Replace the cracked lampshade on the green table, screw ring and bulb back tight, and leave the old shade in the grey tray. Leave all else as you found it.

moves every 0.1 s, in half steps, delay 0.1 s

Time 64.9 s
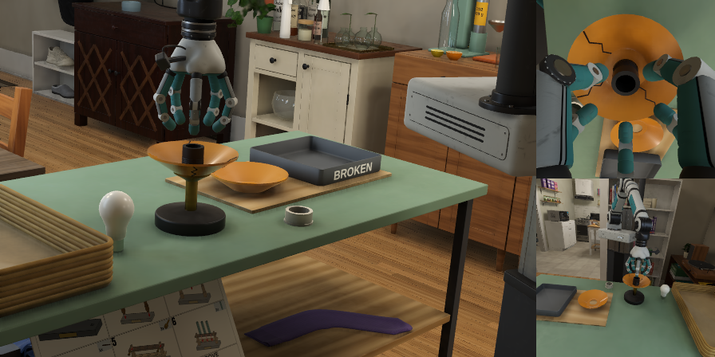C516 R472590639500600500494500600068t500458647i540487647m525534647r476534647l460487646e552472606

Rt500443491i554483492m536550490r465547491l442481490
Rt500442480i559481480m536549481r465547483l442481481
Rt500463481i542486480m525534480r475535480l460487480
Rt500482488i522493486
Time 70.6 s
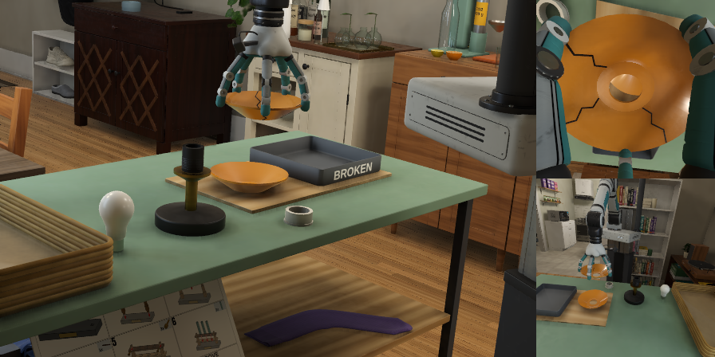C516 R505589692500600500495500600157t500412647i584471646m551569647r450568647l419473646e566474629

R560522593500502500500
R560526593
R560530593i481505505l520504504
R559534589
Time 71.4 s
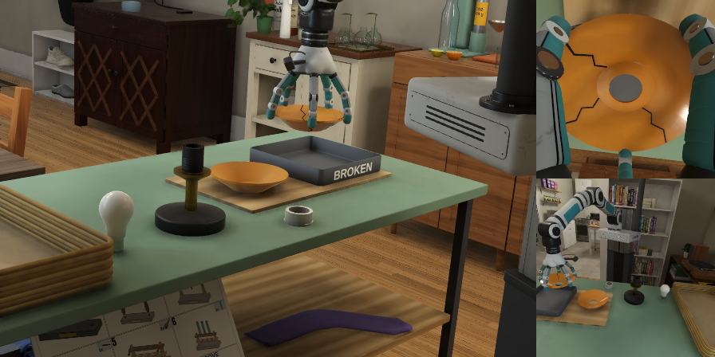C516 R530604733500600499497501600157t500412647i584471646m551569647r450568647l419472646e575498652

R523584533503502500500
R510574512
R504558501t501511503m492484504l521505504
R501538499
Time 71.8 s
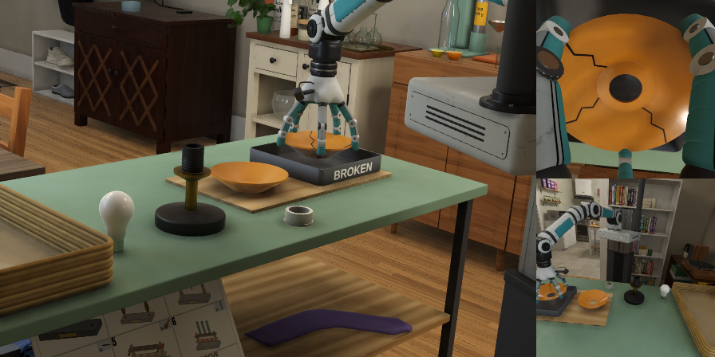C516 R536622742500600499497501600157t500412647i584471646m551569647r450568647l419472646e577516658

R501522499
R501508499
R503500497
hold
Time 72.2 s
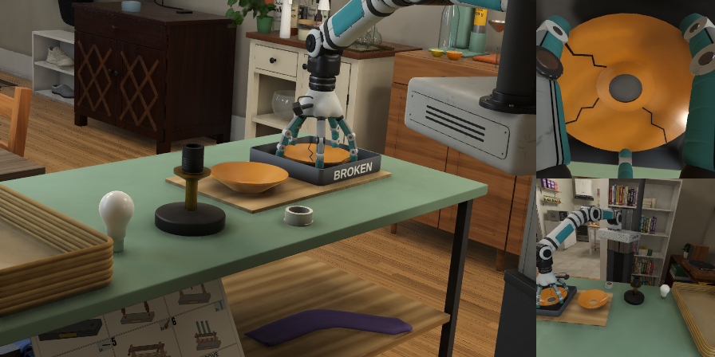C516 R536628742500600500498500600157t500411647i584471646m551569647r450568647l419472646e576521659

hold
Rt501509503i485505505m493489504r506491503l515503504
R503496497t500503501i495502502m498496501r502497501l505501501
Rt500499500i500500501m501500500r500501500l499500500
Ri500499500
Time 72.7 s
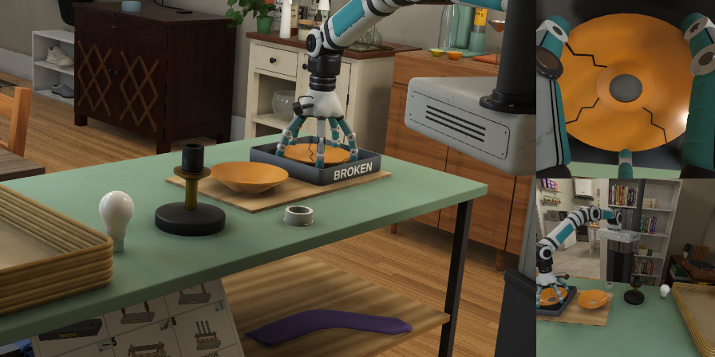C516 R536628742500600500498500600158t500411647i585471646m552570646r450569647l419472646e576521659

Rt500499500i500500501m500500501r500500501
Ri500499500m500500501r499500501l500500501
Rt500498499i502500499m501502500r498502501l498499501
R503494500t500494496i505499497m504506497r495506497l492498498
R503474500i505500497m503506497
R500450494t500498498i502501499m502504498l496500498
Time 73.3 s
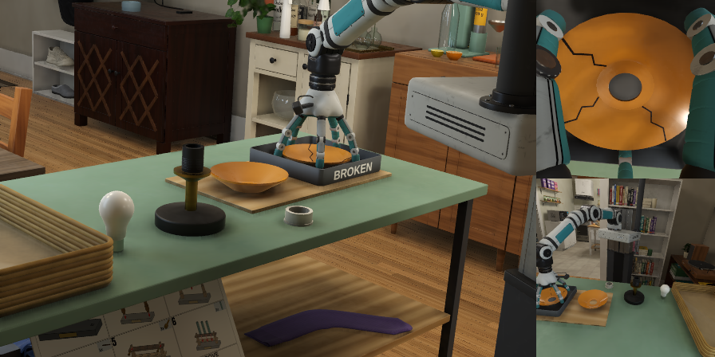C516 R536627742500600500498500600158t500405644i590469644m555574645r446574646l412470645e576520659

R484438474t500501501
R463438451r500501499
R446448432
R439464420
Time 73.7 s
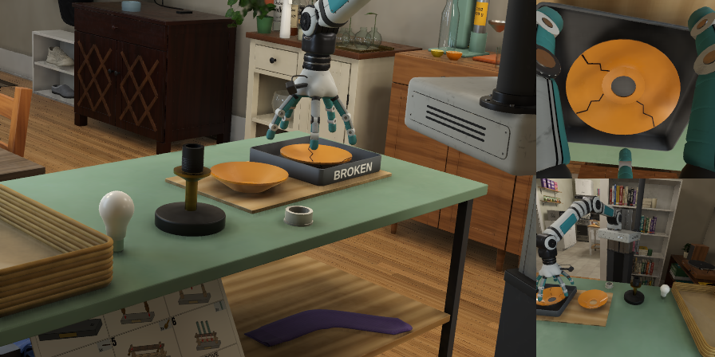C516 R530614735500600500498500600158t500405644i591470644m556577644r444576644l410471644e575507656

R434476415
R434482415
R434488415
R434492415
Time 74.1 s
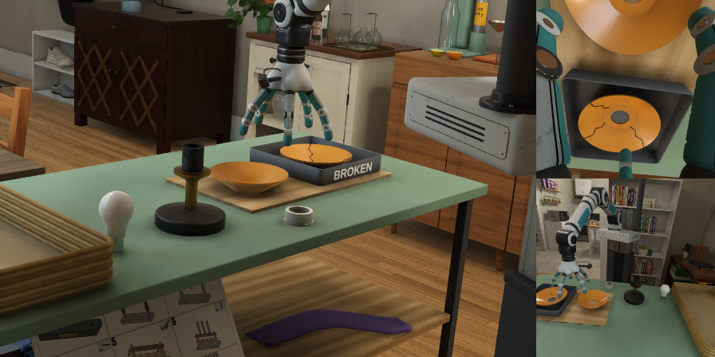C516 R514610716500600500498500600158t500405644i591470644m556577644r444576644l410471644e568495647

R434498418
R441508425
R460520449
R479528472
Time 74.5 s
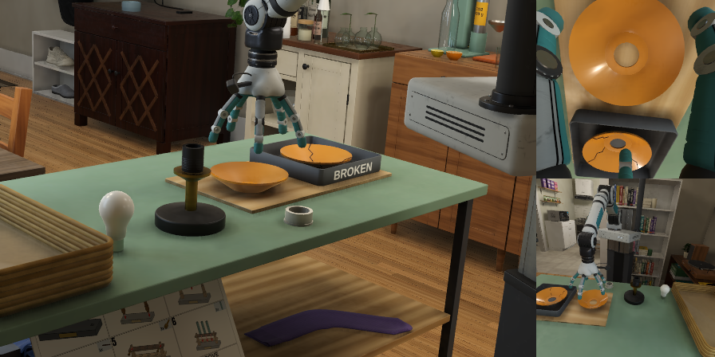C516 R500611699500600500498500600158t500405644i591470644m556577644r444576644l410471644e560491638

R494518489
hold
hold
R503518497t500499499i501500499m500501499r499501499l499500499
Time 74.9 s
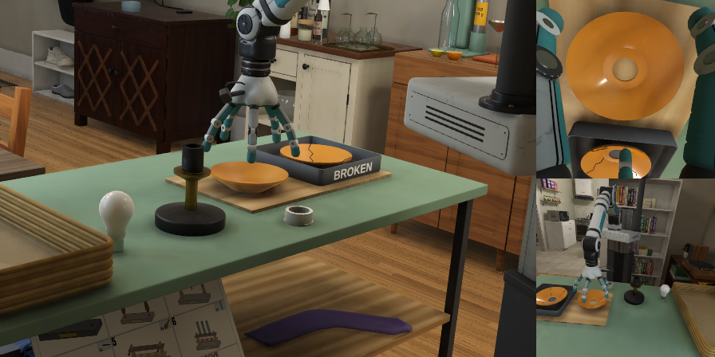C516 R498615697500600500498500600158t500405644i591470644m556577644r444576644l410471644e558493637

R503540497t500495497i504499497m502504497r497504497l495499497
R501552496t500495497r497504497
R503552497i504499498
R503540497t500499499
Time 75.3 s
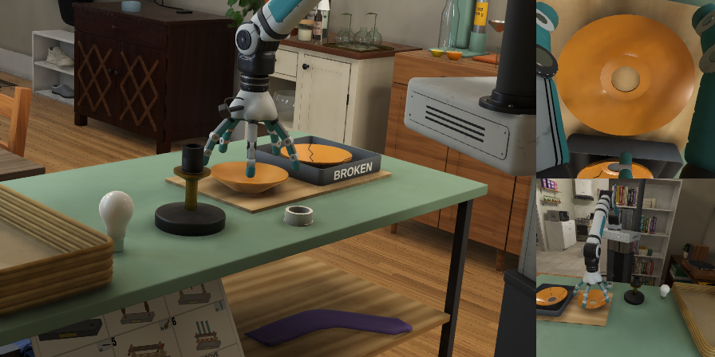C516 R498624697500600500498500600158t500401642i594470642m558580642r442580641l406470642e556498639

R503524500m501501499
R503510497
hold
hold
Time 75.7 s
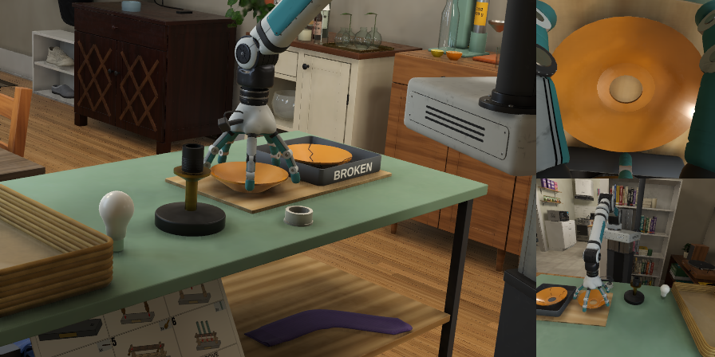C516 R498629697500600500498500600158t500400641i595469641m559581641r441581641l405470641e555503640

R503498500
Rt500503501i496501502m499498501r500500501l503501501
Rt500506503i493502504m497496503r502497502l506502503
Rt500505503r503496503
Ri495502503m497497502r504495503l503501502
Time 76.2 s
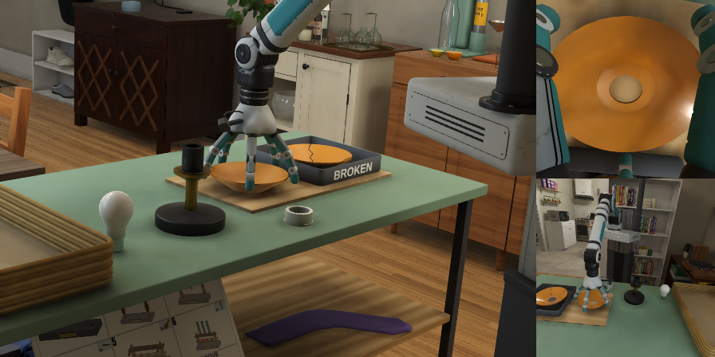C516 R498629697500600500498500600158t500404643i591470643m557579642r442579642l409471643e555503640

Rt500501501i495502503m497497503r503497503l503500502
Rt500502501i495501502m498497502r502497502l503500502
Rt500503502i495501501m498497502r502497502l503501502
Rt500503502i496501501m497496502r503496502l504502502
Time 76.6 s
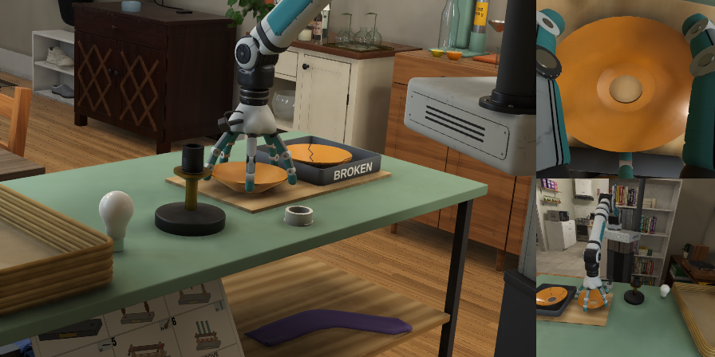C516 R498629697500600500498500600158t500407645i585472646m554575645r445575645l413471645e555503640

Rt500503502i499500500l504502501
Rt500504501i501500500m498497501r502497501l504501500
Rt500504500m497495500r503495500l501500500
Rt500504500m498497500r501499500
Rt500502501i493502502m496495502r503495502l508503503
Rt500507503i486505504m493491504r507490504l516506504
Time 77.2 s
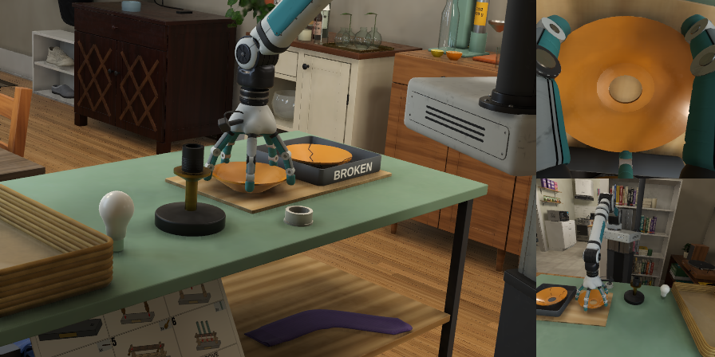C516 R498629697500600500498500600158t500411646i584473647m551571646r448571646l416472646e555503640

Rt500512504i481506505m489485506r512484506l521507505
Rr511485505l519506505
hold
Rr510486504
Rm489486504
R503494497
R503472497500498500500
R501444496500494500500
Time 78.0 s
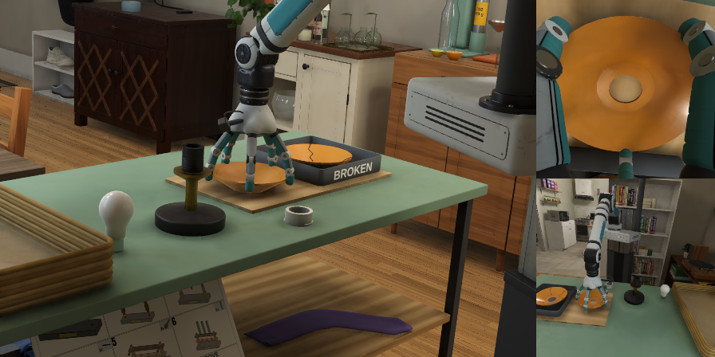C516 R498629697500600500498500600158t500412647i582473647m551570647r449570647l417473647e555503640

R494416483500488500500
R488402466500482500500
R479402450500480500500
R474412434500480500500i483504504m489487504r509485504l519505504
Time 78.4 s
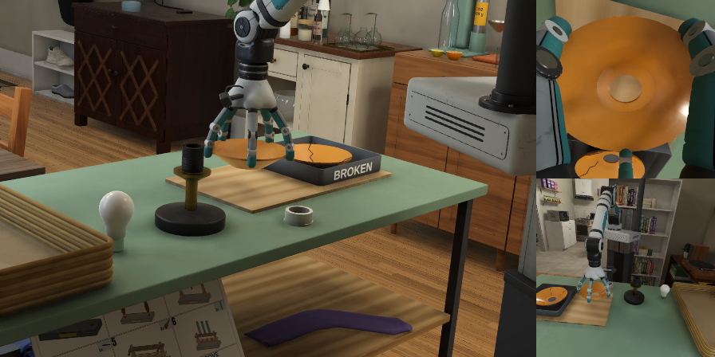C516 R496613693500600500489500599158t500412647i582473647m551570647r449570647l417473647e557491635

R468426420500480500500
R465436412499480499500
R461446408499482499500
R459452403499482501500
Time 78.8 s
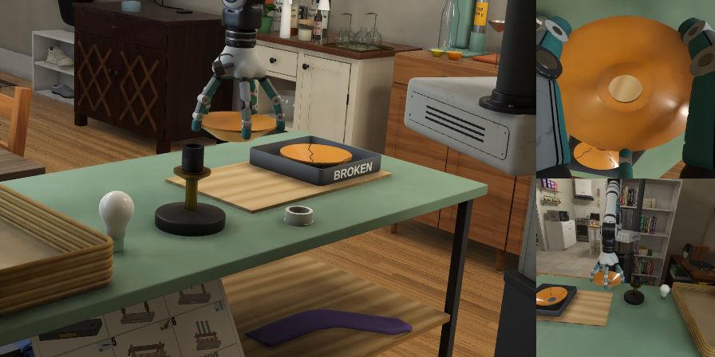C516 R489596676500600500473500596158t500412647i582473647m550570647r449569647l418473647e557478624

R459462401499480501500
R458470399500480500500
R459482401499480499500
R462494406499482499500
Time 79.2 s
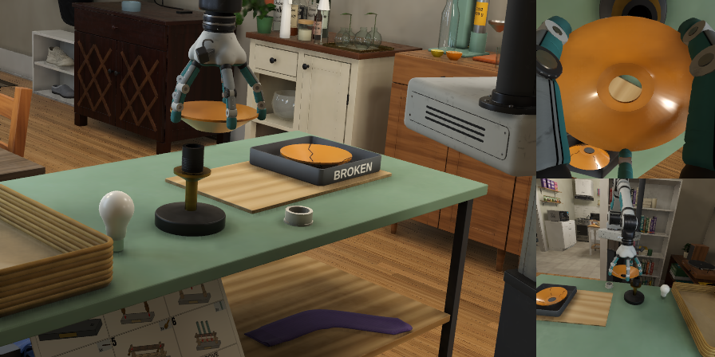C516 R479588654500600501459499591158t500412647i582473647m550570647r449569647l418473647e556471612

R473512436499488501500
R488526466499492501500
R500520489
R501504499
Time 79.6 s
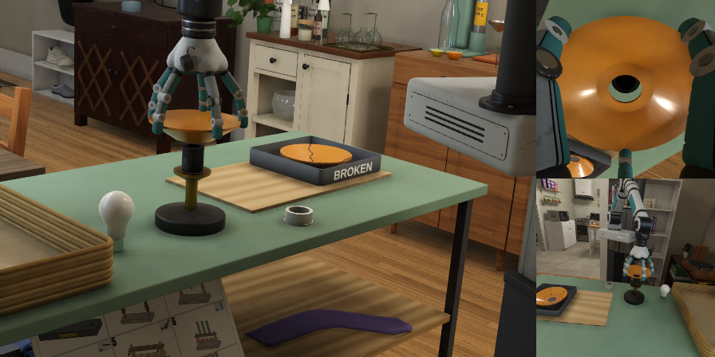C516 R472591640500600500450500586158t500412647i582473647m550570647r449569647l418473647e552472606

hold
Rt499512504i482503504m490487504r509486504
hold
R503502497
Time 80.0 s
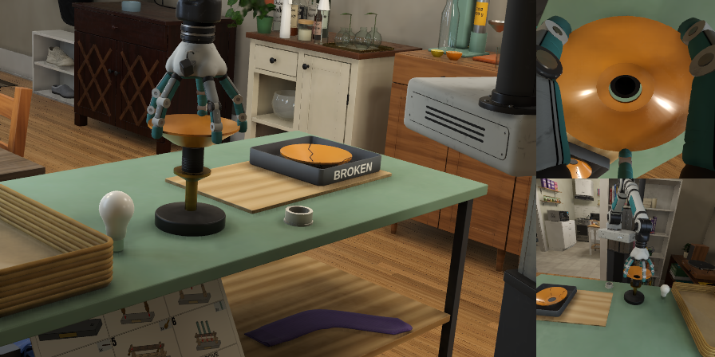C516 R472592639500600500450500586158t500412647i582473647m550570647r449569647l418473647e551473606

R503508497
R504508498
R503506500
hold
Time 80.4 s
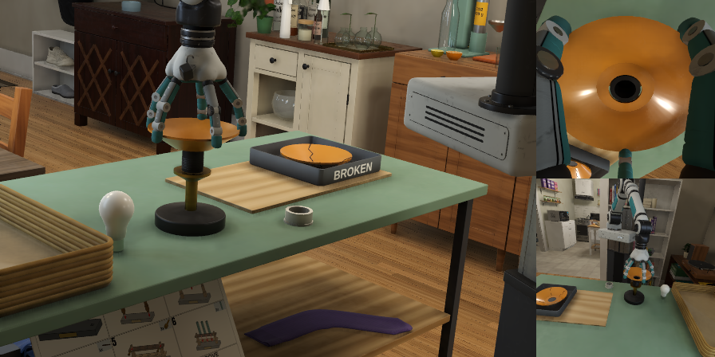C516 R472594639500600500450500586158t500411647i582473647m550570647r449569647l417473647e551474607

hold
hold
R504514498
R504532498
